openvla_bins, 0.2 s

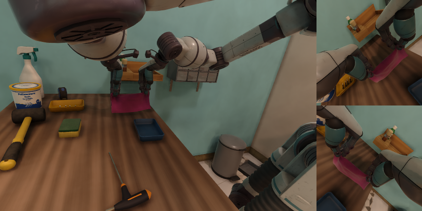R -64 -72 812, -12 93 34, -57 -35 74, 0, tips 22 51 151, 28 71 154, 6 67 152. L -197 -65 758, -11 93 36, 17 37 -91, 0, tips 22 -45 154, 30 -64 155, 6 -62 153. Base. Camera 356, 11 -93 -35

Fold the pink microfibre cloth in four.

124 135 138 128 128 128 0 128 128 128 128 128 128 128 128 128 124 134 139 128 128 128 1 128 128 128 128 128 128 128 128 128 128 128 128
